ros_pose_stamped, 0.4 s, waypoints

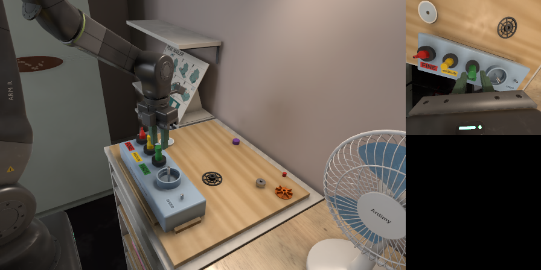R 451 116 1040, 0 0 -100, 38 -92 0, 32. Base. Camera 200 -486 1464, 48 71 -52, 85 -53 5
pose: {position: {x: 0.4506, y: 0.1164, z: 1.0403}, orientation: {x: 0.981, y: 0.195, z: 0.001, w: 0.001}}
gripper: {position: 0.0315}
base: {forward: 0.0000, left: 0.0000, turn_left: 0.000}

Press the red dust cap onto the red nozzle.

pose: {position: {x: 0.5899, y: 0.0452, z: 1.0217}, orientation: {x: 0.993, y: 0.121, z: 0.001, w: 0.000}}
gripper: {position: 0.0245}
base: {forward: 0.0000, left: 0.0001, turn_left: 0.000}
